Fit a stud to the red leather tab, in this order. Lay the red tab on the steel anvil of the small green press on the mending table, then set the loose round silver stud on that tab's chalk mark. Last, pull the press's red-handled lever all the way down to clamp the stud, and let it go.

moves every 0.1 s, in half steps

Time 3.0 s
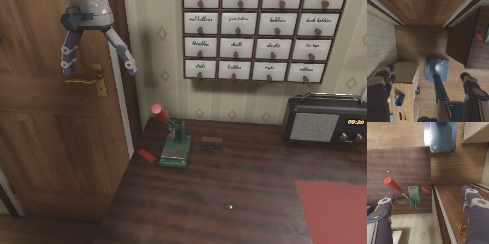C535 R451559386500600500401500514126t500425646i512574647m488574647e440485301 L340525402500600500599500486126t500575645i512426647m488426647e328486318

R499500494 L498500493
L499494494
hold
hold
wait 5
R500500497500502500500t500501500i500499500m500499500
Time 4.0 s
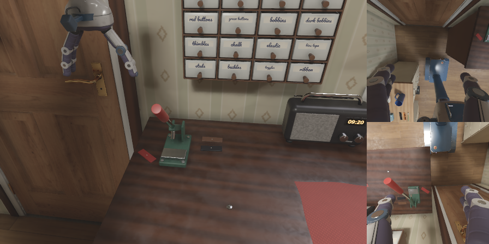C535 R451559385500600500401500514126t500425646i512574647m488574647e440485301 L340524402500600500599500486126t500575645i512426647m488426647e328486318

R501514506500512500500t500512500i500488500m500488500
R503532515498524499500
R505550522497540498500t500511499i500489499m500489499
R506564528496550499500t500507499i500490499m500490499
R508572529498556499500t500506500i500489500m500489500
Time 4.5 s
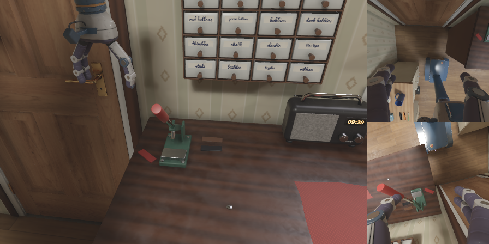C535 R452567390501600498406501534106t500438646i512561647m488561647e440489308 L340524402500600500599500486126t500575645i512426647m488426647e328486318

R508574529498556499500t500506500i500488500m500488500
R507572526500556497500t500506500i500488499m500488499 L499500492
R507572523501556498500t500507500i500488495m500488495
R507574523501556498500t500508500i500488490m500488490
R506576525501556498500t500509500i500486485m500486485
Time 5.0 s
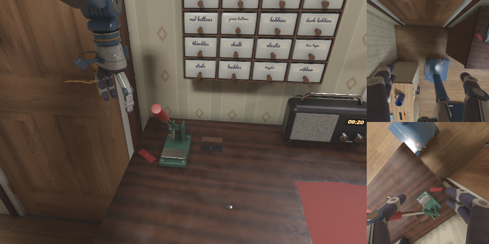C535 R455588398500600496438503578075t500448646i512540642m488540642e443498321 L340525401500600500599500486126t500575645i512426647m488426647e328486318

R507580526500558497500t500509497i500488488m500488488
R507580526500558497500t500509493i500489493m500489493
R507582523500558497500t500509490i500497498m500497498
R505580522500556497500t500513487i500495500m500495500
R505578522501556498500t500511490i500497500m500497500
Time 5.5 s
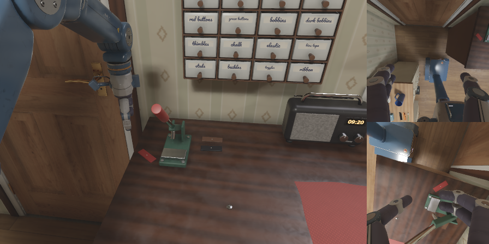C535 R456609406500600494484506599047t500464636i512527631m488527631e445512333 L340525402500600500599500486126t500575645i512426647m488426647e328486318

R505576522502558497500t500509494
R507570521502558497500t500506498
R506566518502558497500t500496503i500497499m500497499
R506564512502556497500t500503500i500499500m500499500
R504566508502558497500t500503499
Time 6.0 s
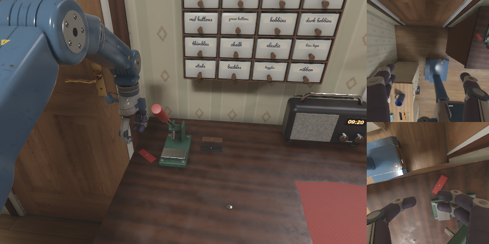C535 R458628413499600495534505594036t500470632i512523630m488523630e447527341 L340525402500600500599500486126t500575645i512426647m488426647e328486318

R503566505502556497500i500501500m500501500
R503568502502556497500
R503572500502552497500
R502570494501544498500
R500560487501528498500
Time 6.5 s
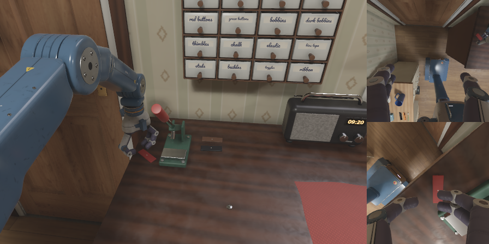C535 R459646416500600497573502568032t500475630i512524630m488524630e448542346 L340525402500600500599500486126t500575645i512426647m488426647e328486318

R499548482500516500500
R497528478
hold
hold
hold
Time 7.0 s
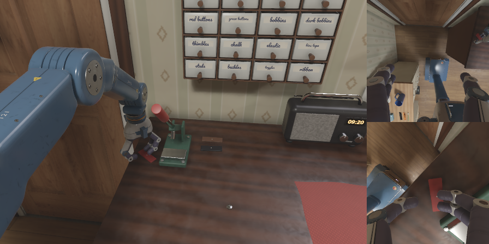C535 R460651417500600499578501563032t500475630i512524630m488524630e448546346 L340525401500600500599500486126t500575645i512426647m488426647e328486318

R495508473494500501500
hold
R494512469
R493516467
R495520468497500500500
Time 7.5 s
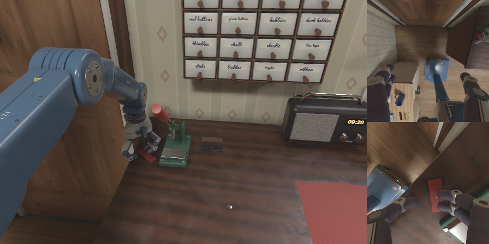C535 R460651418500600499578501563032t500475630i512524630m488524630e448547346 L340525402500600500599500486126t500575645i512426647m488426647e328486318

R495522468
R495522471
R495522471494500501500
R495522471
R495508471
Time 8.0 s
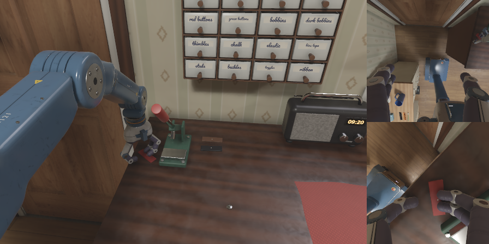C535 R460654418500600500578499563032t500475630i512523630m488523630e448548347 L340524401500600500599500486126t500575645i512426647m488426647e328486318

hold
hold
hold
hold
hold
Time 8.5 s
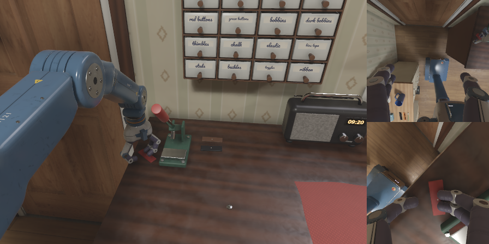C535 R460653418500600500578500563032t500475630i512524630m488524630e448548347 L340525402500600500599500486126t500575645i512426647m488426647e328486318

R495510468
R496510463
R495508458497500500500
R494506452500500500500
R494504449
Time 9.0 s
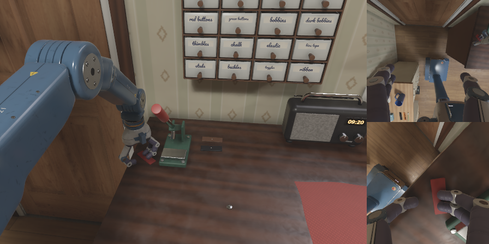C535 R459654413500600501578499563032t500475630i512524630m488524630e448543346 L340525402500600500599500486126t500575645i512426647m488426647e328486318

R494504447
R494504447m500500501
R495504455i500500501
R496504466
hold
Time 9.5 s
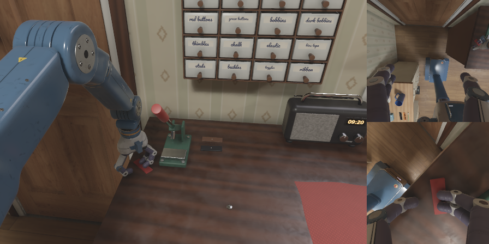C535 R458654403501600500578499563031t500475629i512523630m488523630e448535344 L340525401500600500599500486126t500575645i512426647m488426647e328486318

R499504489i500501502m500501502
hold
hold
R500496497498500499500
R500490500497500495500i500502502m500502502
R499486507491500488500
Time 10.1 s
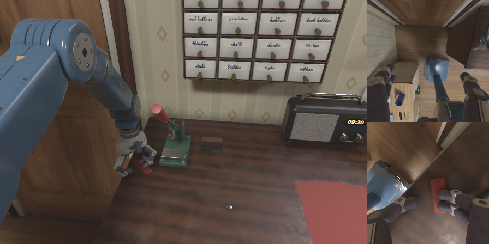C535 R458653403502600499578499563032t500475629i512524631m488524631e447534344 L340525401500600500599500486126t500575645i512426647m488426647e328486318

R499486514486500482500m500500499
R498490519483500476500i500499499
R496500512480500474500i500499499
R496508499480498477500
R499512489482500481500
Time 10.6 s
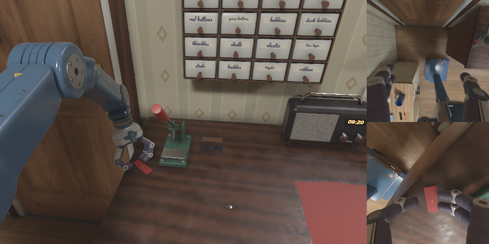C535 R458652408520597485577494564032t500475629i512524631m488524630e440546347 L340525402500600500599500486126t500575645i512426647m488426647e328486318

R499512479486500489500
hold
hold
hold
hold
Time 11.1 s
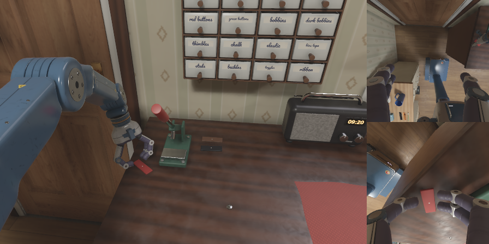C535 R458652410525595482576492564032t500475629i512524631m488524630e439551348 L340525401500600500599500486126t500575645i512426647m488426647e328486318

hold
hold
R498510463
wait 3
R498514463
R498518463
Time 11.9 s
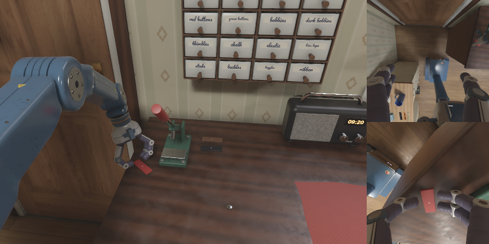C535 R458652410525595482576492564032t500475629i512524631m488524630e439551348 L340525402500600500599500486126t500575645i512426647m488426647e328486318

R500520462
R498522463
R498522463
R498522463
R497508462
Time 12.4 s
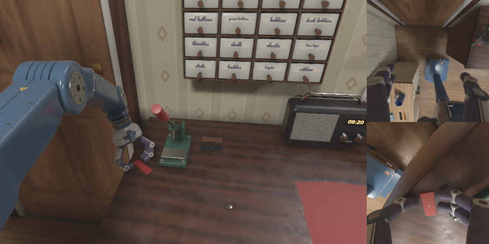C535 R458654410525595482576492564032t500475629i512523630m488524630e439553348 L340524401500600500599500486126t500575645i512426647m488426647e328486318

hold
R498510463
hold
hold
hold
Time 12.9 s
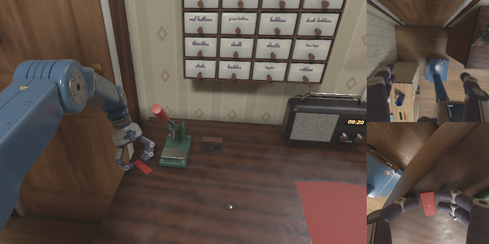C535 R458654410525595482576492564032t500475629i512524631m488524630e439552348 L340525402500600500599500486126t500575645i512426647m488426647e328486318

R498512463496498499500
R497512465t500504500i500495500m500495500
hold
Rt500504500i500495500
Rt500503500i500495500m500495500
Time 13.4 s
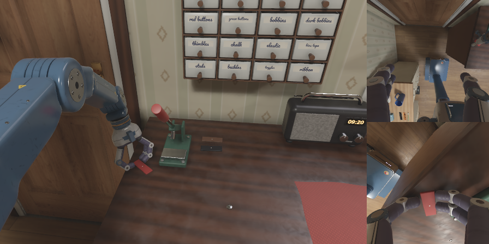C535 R458654410526595483576491565024t500478629i512520630m488520630e438551348 L340525402500600500599500486126t500575645i512426647m488426647e328486318

Rt500503500i500495500m500495500
Ri500495500m500495500
Rt500498500i500501500m500495500
Ri500501500m500495500
Rm500495500
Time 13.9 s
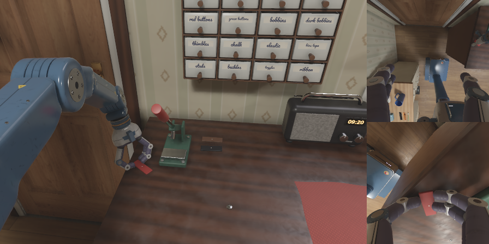C535 R458654410526595483576491565019t500479630i512517631m488514630e438551348 L340525401500600500599500486126t500575645i512426647m488426647e328486318

Rm500495500
Rm500495500
Rm500495500
Rm500495500
Rt500505499i500498499m500499499
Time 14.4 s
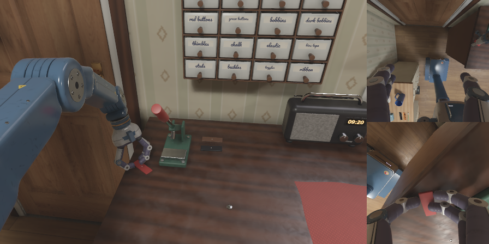C535 R458654410526595483576491565017t500478630i512517630m488506631e438551348 L340525401500600500599500486126t500575645i512426647m488426647e328486318

Rt500509497i500495498m500497498
Rt500512495i500492497m500495496
Rt500509496m500496497
R499504466t500509496i500491497
R499496466i500490496m500498500
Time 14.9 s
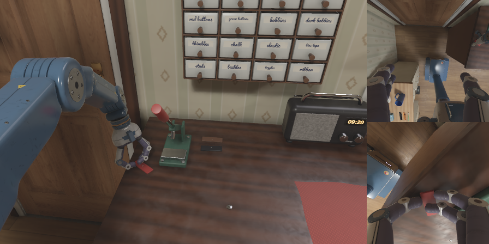C535 R458653410526595483576491565011t500482630i512519631m488502627e438551348 L340525401500600500599500486126t500575645i512426647m488426647e328486318

R499490469t500509496i500488495
R499486469496500499500m500498500
R498486468t500509495i500487494
R498488468t500510495i500486494m500498500
hold
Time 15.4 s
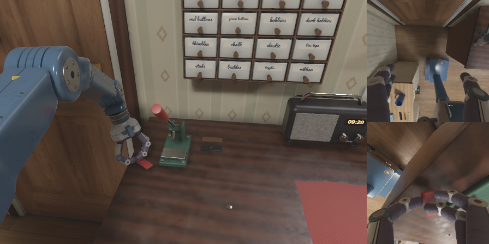C535 R458648410526595484576490564009t500483630i512519632m488500627e438546347 L340525401500600500599500486126t500575645i512426647m488426647e328486318

hold
hold
hold
R507492478495490496500i500485492
R516476482496480492500
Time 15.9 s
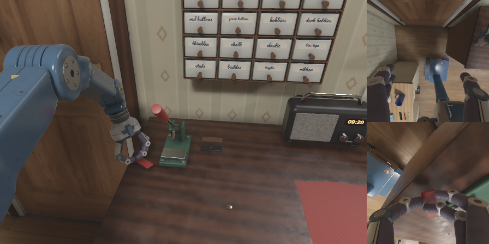C535 R459647410527595484574490566008t500483630i512519633m488499627e438545347 L340525402500600500599500486126t500575645i512426647m488426647e328486318

R529474489498468486500
R538486494498460483500
R546492500496454482500
R546492503495454483500
R545492505495454483500
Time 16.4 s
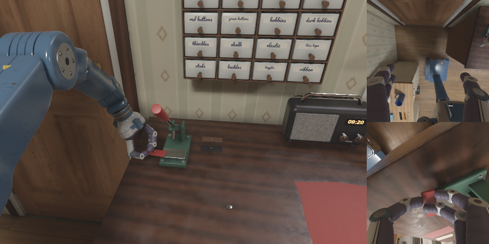C535 R468643412542591494549483585008t500483630i512519632m488499627e438539346 L340525401500600500599500486126t500575645i512426647m488426647e328486318

R539492505495456483500
R542496505494462485500
R542500505494470488500
R537504501498482493500
R527502498500492497500
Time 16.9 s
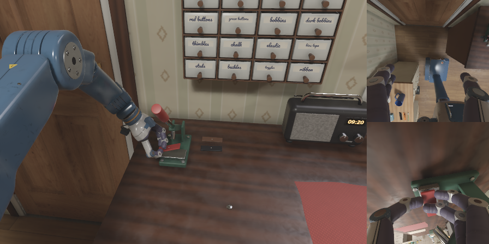C535 R479643415552585505516485597008t500483630i512519632m488499627e442539346 L340525401500600500599500486126t500575645i512426647m488426647e328486318

R515500494
R505498494501500498500
hold
R498496493
hold
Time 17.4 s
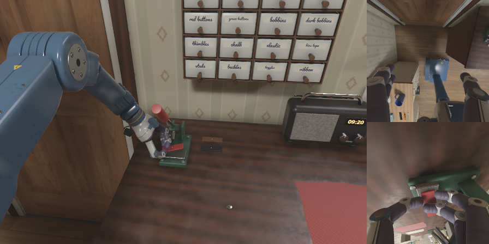C535 R481643415553585505515484598008t500483630i512519632m488499627e443540346 L340525401500600500599500486126t500575645i512426647m488426647e328486318

R503500490
R506504489
R506506489
R502504491
R499502492
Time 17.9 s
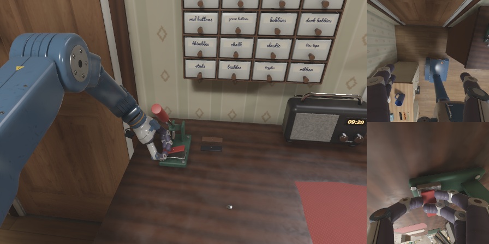C535 R482645414553585505515484598008t500483630i512519632m488499627e443540346 L340525402500600500599500486126t500575645i512426647m488426647e328486318

R498502493t500506497i500488494
Rt500502499i500496498
Rt500499500i500501500m500501500
Rt500497499i500504500m500504500
Rt500495499i500506500m500506500
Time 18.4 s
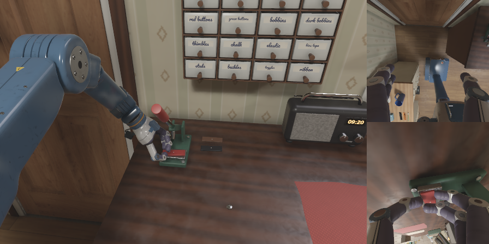C535 R482645414553585505515484598010t500482630i512520632m488499627e443541346 L340525401500600500599500486126t500575645i512426647m488426647e328486318

Rt500490500i500512499m500522502
Rt500493500i500511499
Rt500496500i500504499m500518503
Ri500497499
Ri500494499
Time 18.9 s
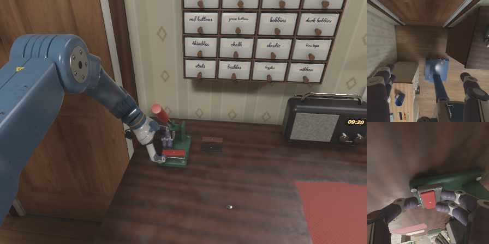C535 R482645414553585505515484598034t500474630i512529631m488522630e443541346 L340525401500600500599500486126t500575645i512426647m488426647e328486318

hold
Rt500501500i500497500m500501500
Rm500501500
hold
hold
R492486494
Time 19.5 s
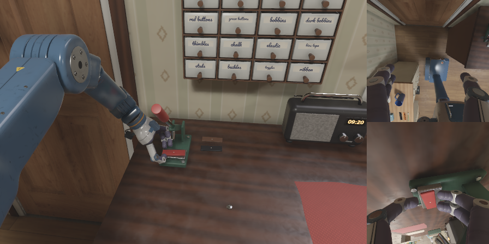C535 R482645414553585505515484598032t500475630i512524631m488524631e443541346 L340525402500600500599500486126t500575645i512426647m488426647e328486318

R482472494503504500500
R467450497507516501500
R456434498509528502500
R457420499513540503500
R464414497515550504500t500505500i500495500m500495500
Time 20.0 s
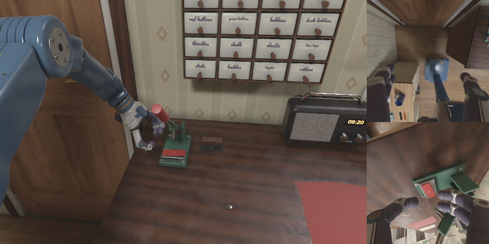C535 R473630416552585501537477590032t500475630i512524631m488524631e438533344 L340525402500600500599500486126t500575645i512426647m488426647e328486318

R477412490515554507500
R491418483514554508500t500500499i500499500m500499500
R513424477513554510500t500501498i500498499m500498499
R528428474513556510500t500501500i500498500m500499500
R545432469513554510500t500502499i500497499m500497499
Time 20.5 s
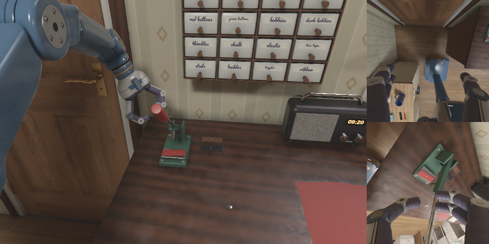C535 R474609415543590491576470558024t500479629i512520630m488520630e440525341 L340525402500600500599500486126t500575645i512426647m488426647e328486318

R556440465513554510500t500505498i500494498m500494498
R566452458514554511500t500501500i500499500m500499500
R573464453514554511500t500500501i500501501m500501501
R580478451514552508500
R585492450514552508500
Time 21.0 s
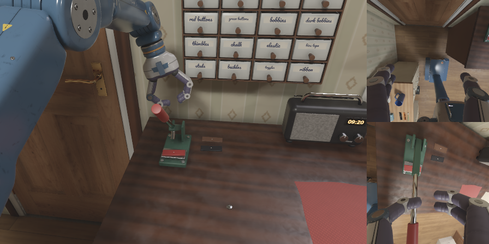C535 R493596409529595490595472511021t500480629i512519631m488518630e455518335 L340525401500600500599500486126t500575645i512426647m488426647e328486318

R590510447517554508500
R593528441517554508500
R592548435515554507500
R587564431513552506500
R578576427511548506500
